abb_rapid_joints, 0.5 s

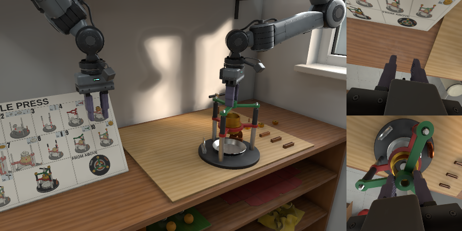R joints -9 35 -80 118 29 -81 23, 81 -77 216, 1 0 -100, 50 -87 0, 35. L joints -31 79 -32 123 -34 -38 102, 141 379 238, 0 0 -100, 0 -100 0, 30. Torso joints 774. Base. Camera -580 556 505, 80 -48 -36, -51 -86 -1
T_ROB_R: MoveAbsJ [-9.4,34.8,-80.0,118.2,28.8,-81.1,23.2], vmax, fine, tool0;
T_ROB_R: g_MoveTo 35.4;
T_ROB_L: MoveAbsJ [-30.8,78.8,-32.1,122.6,-34.2,-38.1,102.0], vmax, fine, tool0;
T_ROB_L: g_MoveTo 30.1;
Set_torso [774.0];
Set_base [0.0,0.0,0.0];

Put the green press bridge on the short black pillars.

T_ROB_R: MoveAbsJ [-12.3,33.9,-76.6,116.3,27.3,-79.1,21.9], vmax, fine, tool0;
T_ROB_R: g_MoveTo 46.5;
T_ROB_L: MoveAbsJ [-30.8,78.9,-32.1,122.6,-34.2,-38.1,102.0], vmax, fine, tool0;
Set_base [-0.1,-0.2,0.0];
